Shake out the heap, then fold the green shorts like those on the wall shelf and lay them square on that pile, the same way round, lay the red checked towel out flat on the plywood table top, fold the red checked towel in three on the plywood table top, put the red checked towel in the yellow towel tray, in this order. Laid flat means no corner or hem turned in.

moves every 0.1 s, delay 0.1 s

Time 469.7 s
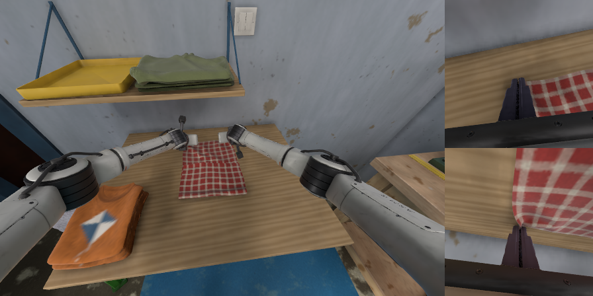C544 R506631406490567574401502485002e558571298 L452632399493567574600502508002e424562286 E494543

R502485487504492488500 L501485487501508513500
R502486486504491488500 L502486486501509513500
R502486486504491488500 L502487486501509513500
R502487486504491488500 L502488486502509513500e487486499
R503489486504491487500 L501489486502509513500e488486499
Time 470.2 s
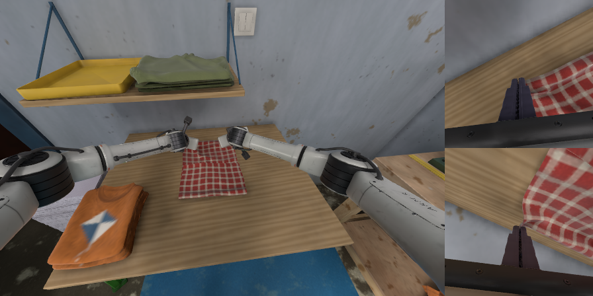C544 R507623398492562578408526470002e569568298 L453623391490563577596527491002e415557285 E494543

R503490486504491487500 L501489486501509513500
R502489486504491488500 L501489486501509513500
R503489487504491488500 L501490486502509513500
R504490487504491487500 L501490486502509513500
R504491487504491487500 L500490486501509513500
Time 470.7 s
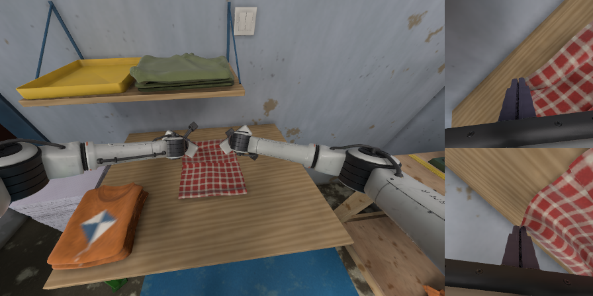C544 R508616390491557582424549457002e577565298 L455617383490557581584549476002e409550284 E494543

R504490487504492487500e511486501 L499490487501508513500
R505490487503492487500e510483502 L499491487500508514500
R506491487501492487500 L499491487499508514500
R506493487500492486500 L498492486498508514500
R506492488500492486500 L497492486497508514500
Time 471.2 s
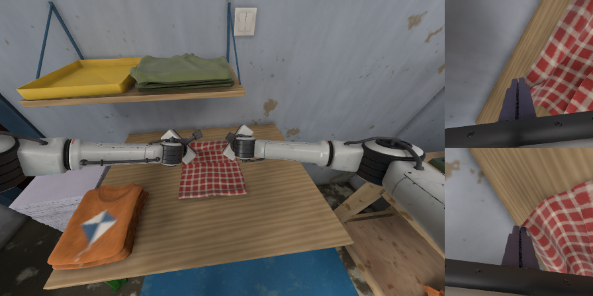C544 R509612382489554583443565450002e584559298 L457612376491555583566565464002e405544283 E494543

R507492488500492486500 L497492487497508514500
R507493488500493485500 L497492487497507514500e500481500
R507492488501493485500 L496493487498507514500
R508493488500493485500 L496492487498507514500
R509493489500493485500 L496492487497507514500
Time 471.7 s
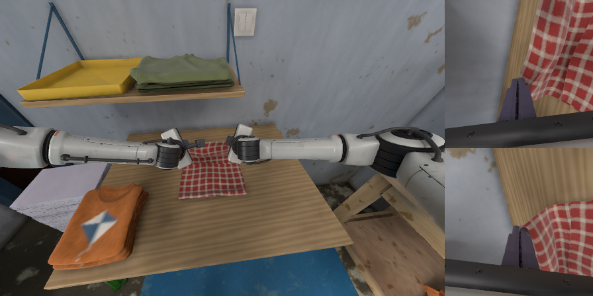C544 R509607374488556582473578443002e587552299 L458608368493556582539578450002e404536282 E494543

R509493489500493485500 L495493487497507515500
R509494488500493485500 L494494487497507515500
R510495489500493485500 L494495487497507515500
R510498490499493486500 L494497488496507514500
R510501491498493486500 L494500489495507513500e505484499
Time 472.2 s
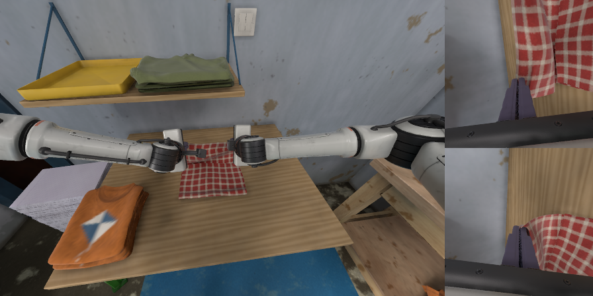C544 R510603366488558580503581442002e589546299 L460604360493559581509581442002e404528281 E494543

R510504492496492486500 L494504490494507512500e503484498
R510507492495492486500e502485500 L493506490493507511500
R510507492495492487500 L493507491493508512500e499494498
R510508492495492487500 L492508491493508512500e496500498
R510509492495492486500 L492509490493508512500e497498498
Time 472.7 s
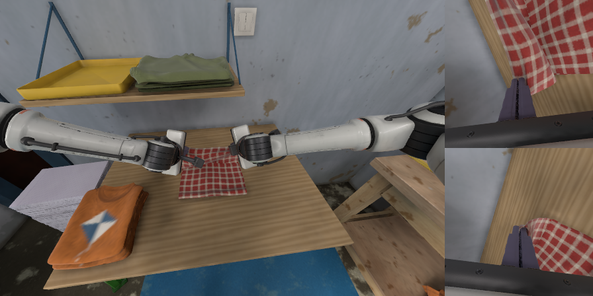C544 R510605360485566574531574440002e591539298 L461605354497566575482573434002e404521280 E494543

R511509492495492486500 L492509490493507512500e501493499
R512509492494492486500 L492509491492507512500e502496500
R512509492494492486505 L491508491492507512510e500500500
R512509492495492486500 L490508491493508512504e502498500
R511509492495492486500 L492508490493508512500e506494501
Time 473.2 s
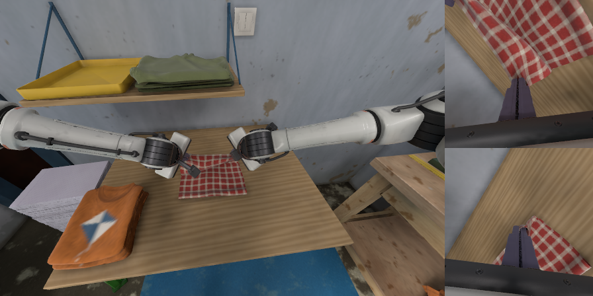C544 R511608354486574565555561443002e591534298 L462609348498575567460560431002e403520279 E494543

R511510491495491486500 L493508490493508513500
R501507490495489488500 L502508490492510511495
R501508490494489490500 L502508490492510508500e503500502
R501509490493489492500 L502509490492512506500e496506500
R501510489493488493500 L501510489492512505500e496505499
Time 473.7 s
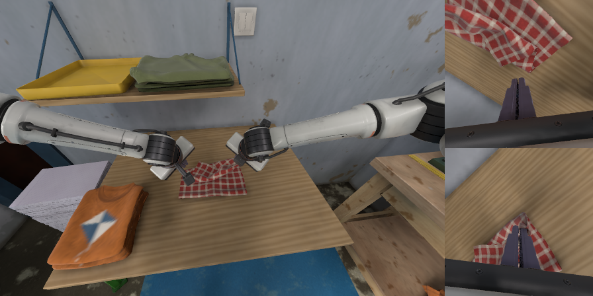C544 R515613349492583555578540452003e589530299 L461613342494583555435539435001e406518280 E494543

R501510489493487493500 L502510489492512505500
R502510490493488493500 L502510490491513505500
R501510490492488493500 L502510490491513505500
R501510489492487493500 L501510489492512505500
R501510489493487494500 L501510489492512505500e500505502
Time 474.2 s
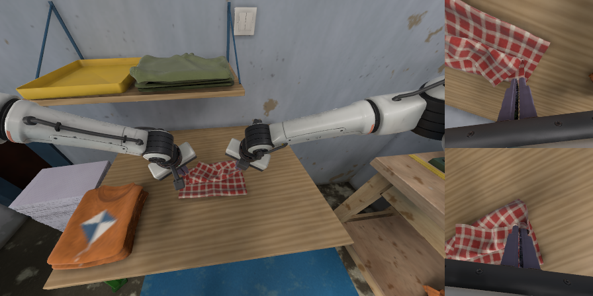C544 R515618343492590543591524466003e588528299 L462618337498590543419524446003e405518280 E494543

R502510489493488494500 L501511489491513505500
R502511489493488493500 L501511490491513505500
R502510490492488493500 L501510490492512504500
R502510489492487494504 L501510489492512504504
R501509489492487496500 L501510489491513503500
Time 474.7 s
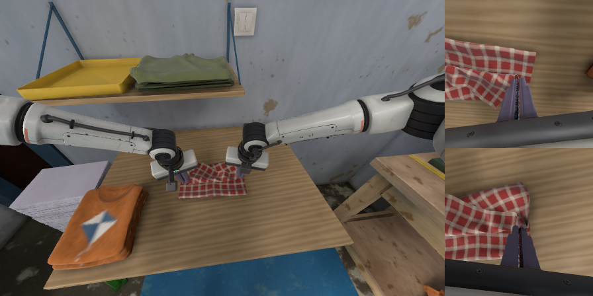C544 R516624337496596527599507489003e585528300 L462625331498596528406508466003e407521281 E494543

R501510490492488496500 L501509489491513502500
R501509491492489497500 L501508490491511501500
R501507492493490498500 L501507492493509501500
R501505494495493498500 L501506494495507501500
R501504495497496499500 L500504495497504500500
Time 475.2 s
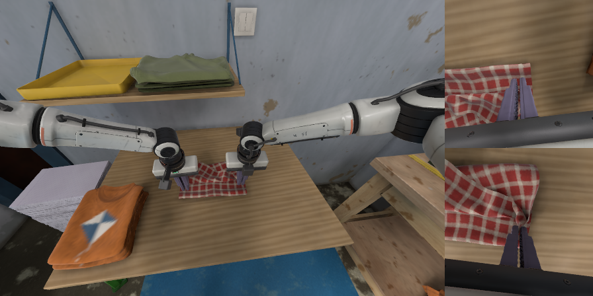C544 R517629332497599512600501509005e584531301 L463629325499599513401501486005e408525283 E494543

L500502498498502500500
hold
hold
hold
R500500500500500499503 L500499501501498499500
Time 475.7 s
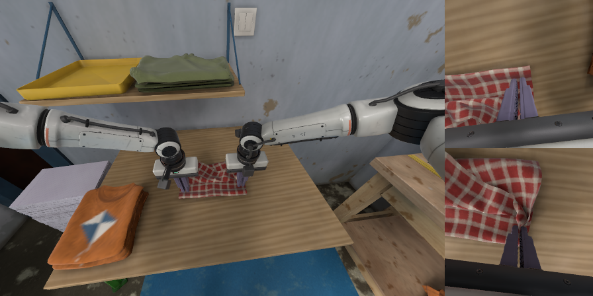C544 R517630331498599511599501512005e583532301 L463630325499599510401500489005e408526283 E494543

R500500500500500499504 L500498501501496499504
R500499500500500500500 L499497502501492498500
L499497503502488497500
R500499500500500501500 L500496504502485497500e498495498
R500499500 L500495504502483496507e499494498
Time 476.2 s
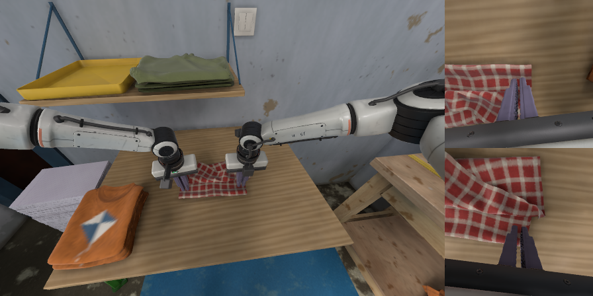C544 R517630331498599511599501512008e583532301 L463629325501599513403504477005e406526282 E494543

R500498500 L500495504503483496500
R500498500499500500504 L499495504503483496505
L499494505502483496500
R500499500500500501500 L500494504502483496500
R500499501500500501500 L500495504502482496500
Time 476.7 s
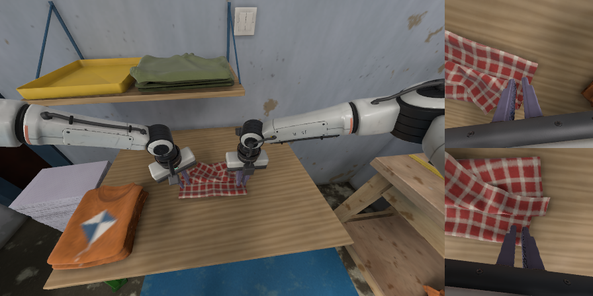C544 R517628331497599510599501512012e584531301 L462626328503598518417513445013e405523281 E494543

R500498501 L499495505503482496504
R500498500 L499495505503483496500e498495498
R500498500500500501503 L499495504502483496500e499494498
L499494504502483496500
R500499500499500500505 L499494505503483496504
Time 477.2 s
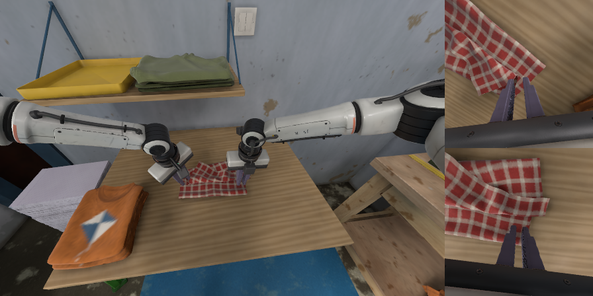C544 R517628331496599510599503512012e585531300 L462623330504597524441522422017e404521280 E494543

R500498500499500500500 L499494505503483496500
R500498500 L499495504502483496500
R500498500500500501500 L499496505502483496500
L499497506502482496503
R500499500 L501498506502483494500e500499500
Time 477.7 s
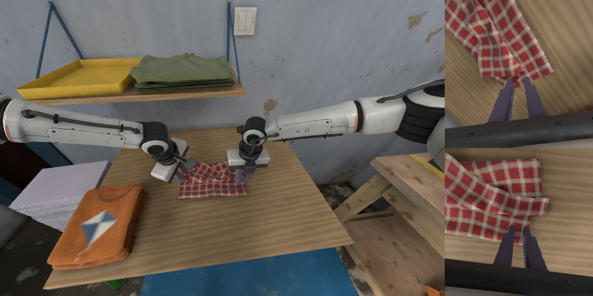C544 R517627331495599509599504512017e585531300 L461620333502595530472530409024e403520279 E494543

R500499500499500500503 L503499506501484493500
R500499500 L503501507501484492500
R500499500500500501505 L504502508501484491500
L505502509501484491500
R500499501500500501500 L505501509501485492503
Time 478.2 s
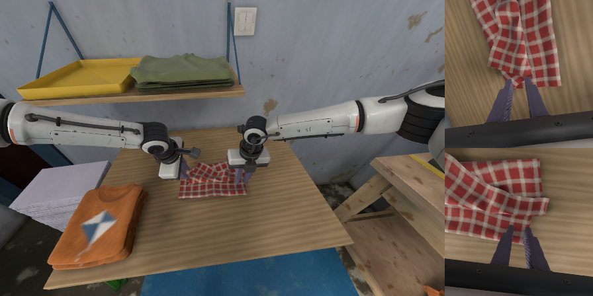C544 R517626331494599508599505512022e586531300 L463620337506594534506533406024e402522279 E494543

L505502508501485492500
R500500500499500501504 L504501508501484492504e500504501
L504501508501484491500e501503501
L505502508501484491500
L504502508501484492500
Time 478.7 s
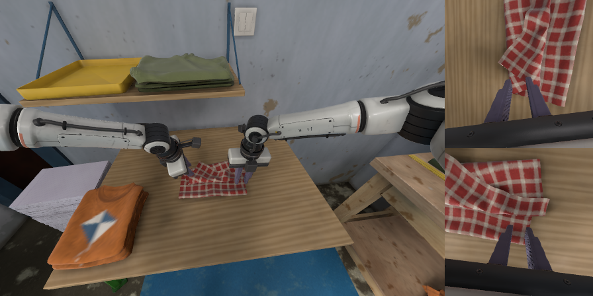C544 R517626331493599507599506512026e587531300 L465621342510592538539531413028e402525280 E494543

R500500501500500501503 L504501509501485492500
L504501509501485492500
L504502509501484491503
R501500500499500501500 L504501508501484491500
R501500500499500501504 L503502508501484492500
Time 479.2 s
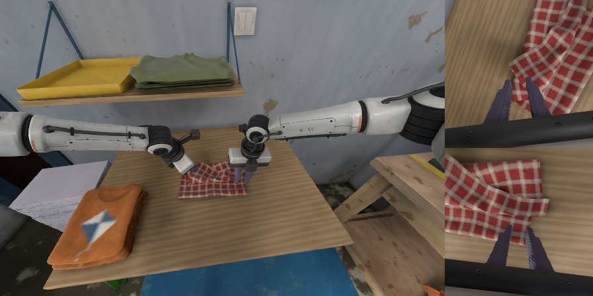C544 R517626332492599507599507512029e587531300 L468622347513589543567524430028e402529280 E494543

L504501509501484492500
L505501508501485491504e503504502
R500500501500500501500e500497500 L503501508501485491500e503506502
R500500501500500501503 L503501509501484492500e501508501
L502502507501485493500e501508501
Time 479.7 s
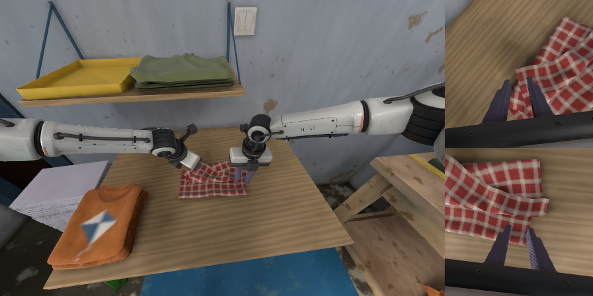C544 R518626332490599506599509512036e588531299 L470623351513587548588512454032e403533281 E494543

R500500500499500501500 L503502506501488494500
L502500505501492495500
L502501503500495497500
hold
hold
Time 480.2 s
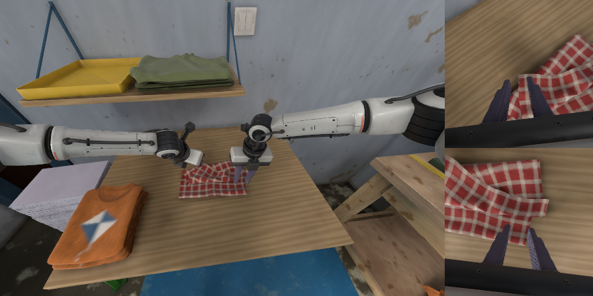C544 R517626332489599506599510512036e588531299 L471623354512585551595505470032e404537282 E494543

hold
R500500500500502500500
R501499501500505500500
R502499501500509500500
R502499502499512501500
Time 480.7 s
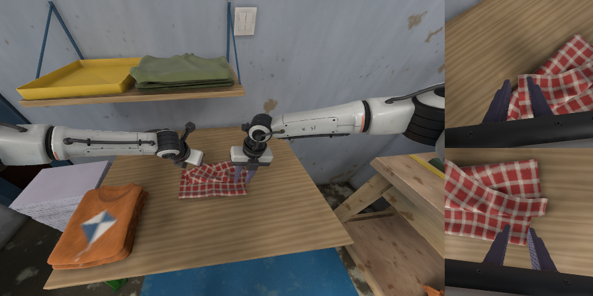C544 R518626332489599506599510506036e588531299 L471623354512585551595505470032e404537282 E494543

R502499502499515501500
R502498503499518501500
R502498503499519501500
R503498503499519501500
R503498503499518501500
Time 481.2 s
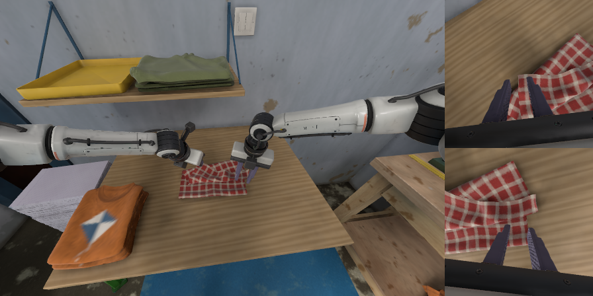C544 R519625333490599507596512475036e589531299 L471623354512585551595505470032e404537282 E494543

R503498502499518501500
R502498503499519501500
R502498503499518501500e499496500
R502498503499518501500
R503498502498519501500
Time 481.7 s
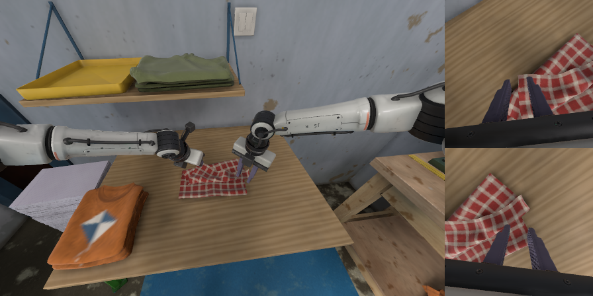C544 R520624335491599509581513443036e590530298 L471623354512585551595505470032e404537282 E494543

R503499502498519501500
R502498503499518501500
R502498502499518501500
R502498502499518501500
R503498502499518501500
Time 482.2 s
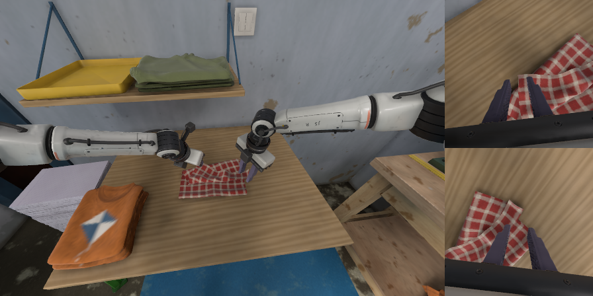C544 R522623336492599509556512418036e590529298 L471623354512585551595505470032e404537282 E494543

R503498503499518501500e498494500
R503498503499519501500
R502498502499519501500
R503499502499518501500
R502499503499518501500
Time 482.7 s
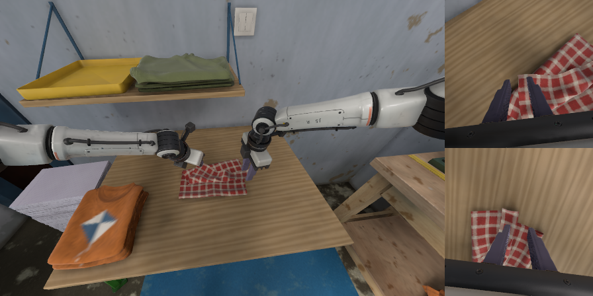C544 R523622337494599510523511403036e589527298 L471623354512585551595505470032e404537282 E494543

R502500503499518502500
R501500503499518502500
R502501503499519502500
R501501502499518502500
R501501502499518503500
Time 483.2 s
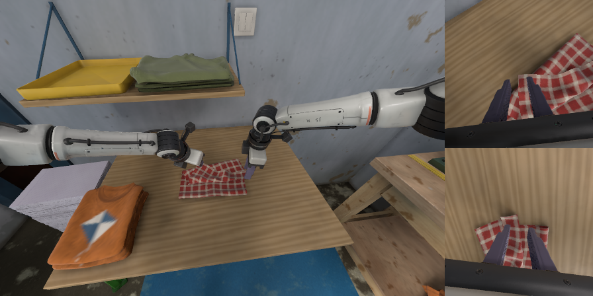C544 R524622339494599510492509401036e589528298 L471623354512585551595505470032e404537282 E494543

R501501503499518503500
R501501503499518502500
R501501503499518502500
R501500503499519502500
R502500503499519502500
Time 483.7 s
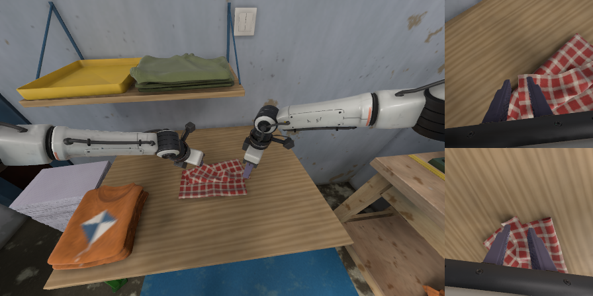C544 R525623341493599510455506411036e590528298 L471623354512585551595505470032e404537282 E494543

R501501503499518503500e499497500
R501501503499518503500
R501500503499518502500
R502501503499518502500
R501501503499518502500
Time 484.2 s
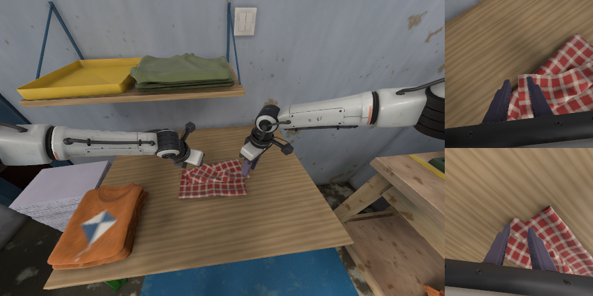C544 R525623342492599511426501432036e590527298 L471623354512585551595505470032e404537282 E494543

R501501503499518502500
R501501503499518502500
R502501503499519503500
R502501503499519503500
R502501502499518502500
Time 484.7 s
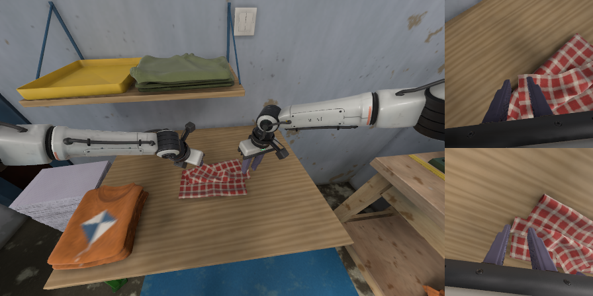C544 R526623344491599512407496462036e590528298 L471623354512585551595505470032e404537282 E494543

R501500502499516502500
R500500502499514502500
R501500502500510501500
R500501501500505500500
R500500500500502500500
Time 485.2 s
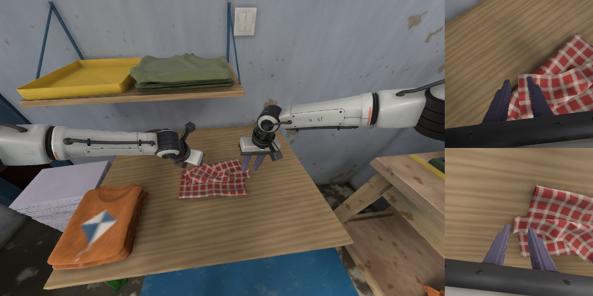C544 R527624345491599513401493487036e590528298 L471623354512585551595505470032e404537282 E494543

R500500500
hold
hold
R500501501 L500501502
R500502501500500499497 L501502503499500500500
R500504503500500498500 L503503505
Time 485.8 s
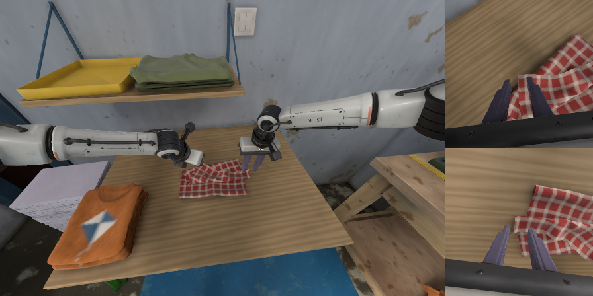C544 R527624345491599513401493488036e590528298 L471623354512585551595505470032e404537282 E494543

R500506504500500498500 L504504507498500501500
R500506504500500498500 L504505508498501501500
R500506504501500497500 L504504508498501501500
R500506505501500497500 L503504508498500501500
R499505505 L503504507498501501500
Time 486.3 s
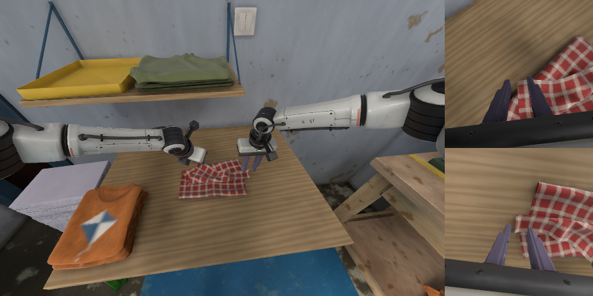C544 R526627347496599513401497488033e586529300 L473625358511587548595505469032e409538284 E494543

R500504504500500498497 L503504506
R500503502500500499497 L502502504499500500500
L501501502
R500500501501500500500
hold
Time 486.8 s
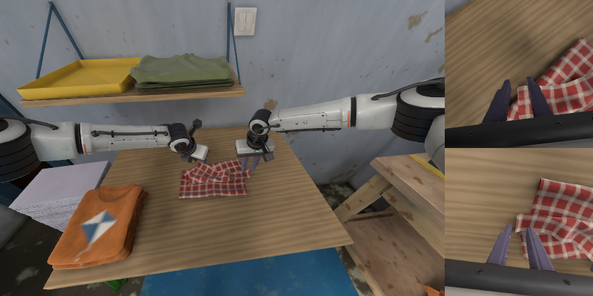C544 R526629349498599513401500488030e584531301 L474627360511588546595505468032e412540286 E494543

hold
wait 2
R500501500 L500500499
R500502500 L500500498
R500504500 L500501496
R500505500 L500501495
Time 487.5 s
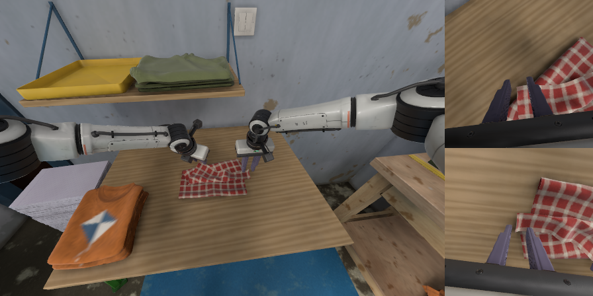C544 R526629349498599514401500488030e584531301 L474627360511588546595505468032e412540286 E494543

R500506500500501500500 L500502495
R500506500 L500503495
R500507500 L501504496
R500506500 L501504498
R500505500 L501504499
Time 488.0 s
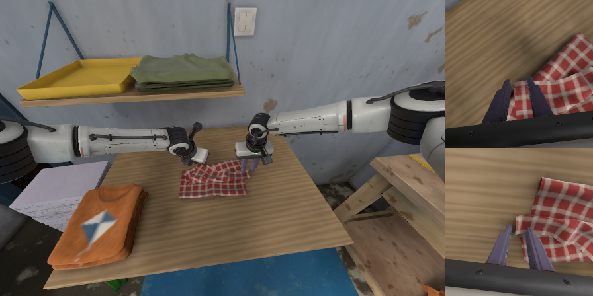C544 R526632349498599514401500489030e583532301 L474628358511588546595505468032e411540285 E494543

hold
R500501500 L500501500
hold
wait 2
R500500500499500500490 L500500500500500500489
hold
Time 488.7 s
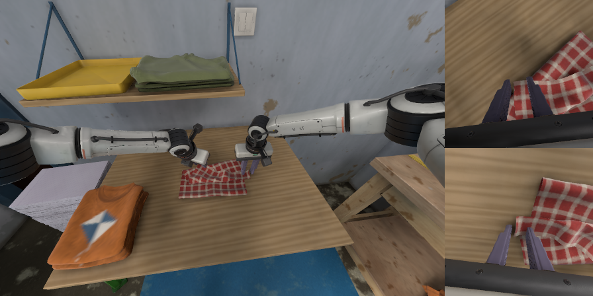C544 R526634349498599514401500489030e583533301 L474630357511588546595505468032e411541285 E494543

hold
hold
hold
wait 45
R500500500500500499490 L500500500500500500490
Re498497500
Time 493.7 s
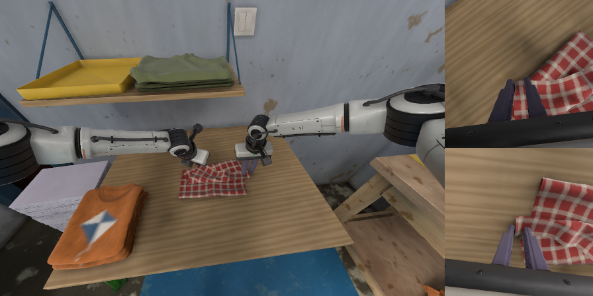C544 R526634349498599513401500489020e583533301 L474630357511588546595505468021e411541285 E494543

Le502495501
hold
hold
L500500499500500500497
L500500500
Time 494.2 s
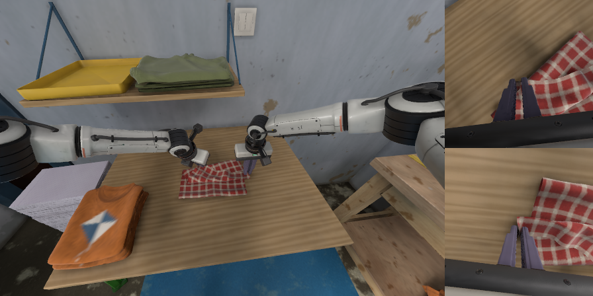C544 R526634349499599513401501489009e582533301 L474630357511588546595505468011e412540286 E494543

L500500500500500500503
R500500500500500501495 L500500500500500500495
R500500500500500501495
R500500500500500500491 L500500500500500500495
L500500500500500500495
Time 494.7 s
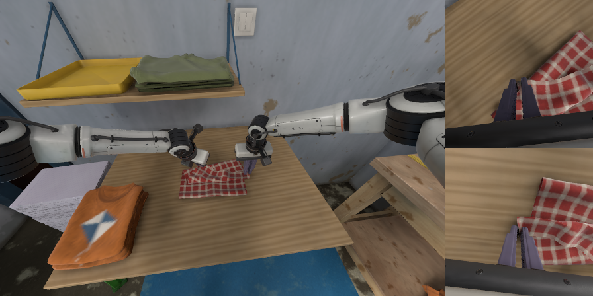C544 R526634349498599513401500489009e582533301 L474630357511588546595505468009e411540286 E494543

hold
hold
hold
hold
hold
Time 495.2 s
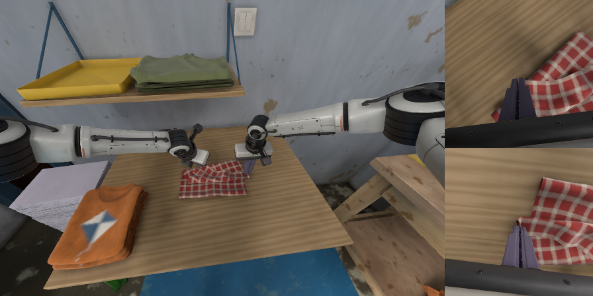C544 R526634349499599513401500489002e582533301 L474630357511588546595505468002e411540286 E494543

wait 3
R500498501502499500500 L499498500501500501500
R499496502504499500500 L498497500
R499493503506499500500 L497495500503500502500
R499492504508498500500 L496493501504499503500
R498490506511497500500 L496491501505498504500
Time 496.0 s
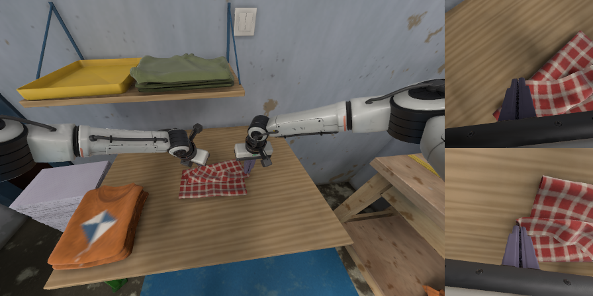C544 R526632350498598519401501487002e583531301 L474628357509587548595507468002e411539285 E494543

R497488506512496500500 L495490501505499505500
R497487506513496500500 L494490501505499505500
R497487506513497500500e511501496 L494490501506498505500
R497486506513497500500e509503497 L494489501506498505500
R497487507513496500500 L495489501506499505500
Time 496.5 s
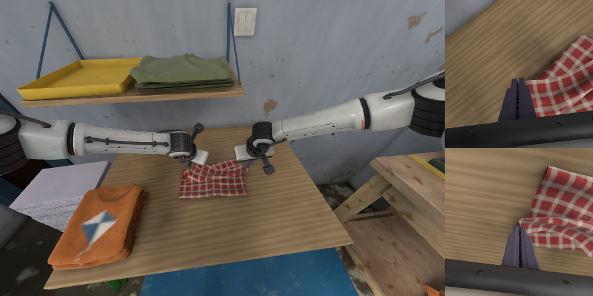C544 R524625353496591540402504482002e587527299 L471623358500582557594519472002e411536286 E494543

R496487508513496500500 L493490502506499505500
R495488509513496500500 L492491504506498504500
R494489513512496499500 L492491507506498502500
R493491516511496497500 L492492510507498501500
R492492519512496497500 L491494512508499500500
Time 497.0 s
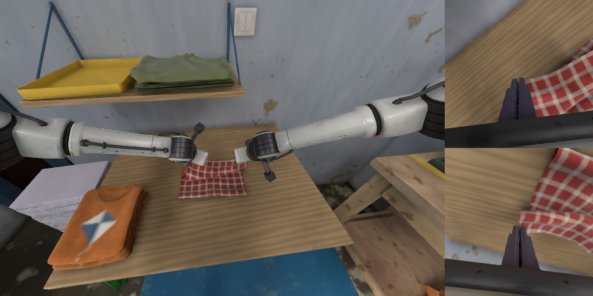C544 R522619358493579560403509476002e589528298 L467617360493575565593528478002e411534285 E494543

R492493521512496497500e488504505 L491495513509499499500
R492493521511496497500 L491494514509499499500
R491492521511496497500 L490493514509499500500
R492493521511496497500 L490494513508498500500e498502499
R491494521511496497500e489507504 L491495514508498499500
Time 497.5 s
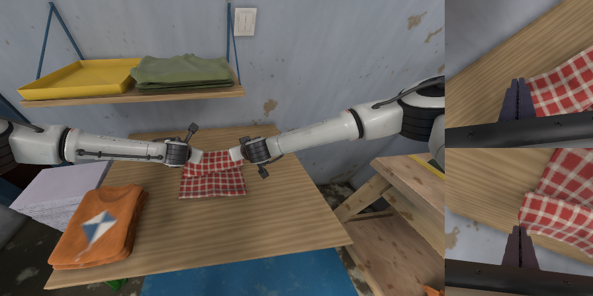C544 R517615369492565575406520473002e584530301 L462614367491564576594531485002e408537284 E494543

R493496521510497497500 L492496515508499499500
R493497520508497498500 L491499515506499498500
R494502519503499500500 L493503516503498497500
R495505519499501502500 L495505517500497497500
R496507519498502503500 L496507517499498497500
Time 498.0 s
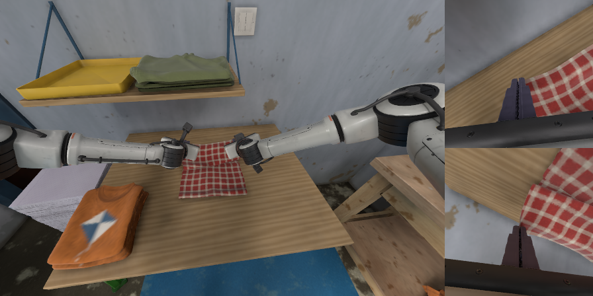C544 R513613380490554584408528471002e578534302 L457613375491555583595530491002e408539284 E494543

R496508518498502503500e487504503 L495508517499498497500
R495508518498502503500e486505503 L495509517498497496500
R496508518497502502500 L496508517498498496500
R497509518497501502500 L497508517499498496500
R496507518498501503500 L496508516499498496500
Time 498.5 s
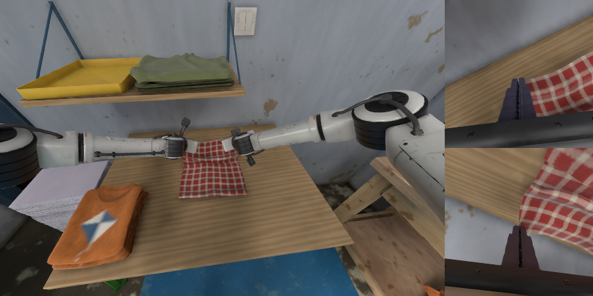C544 R511617390491557582406522474002e572538304 L455617384490558581597523495002e411543285 E494543

R496507515498502503500 L496507514499498497500
R496506513 L497506512499498497500e509503503
R498504510499501501500 L498505510
R499503507 L498502507500499499500
R500501504 L499502503
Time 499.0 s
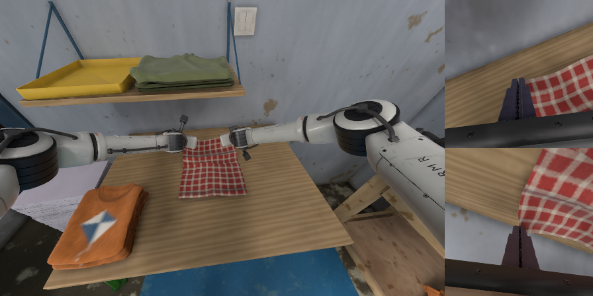C544 R509621398491560580404517476002e566542304 L453621392491560580598517498002e416546287 E494543

hold
R499500500
hold
hold
hold
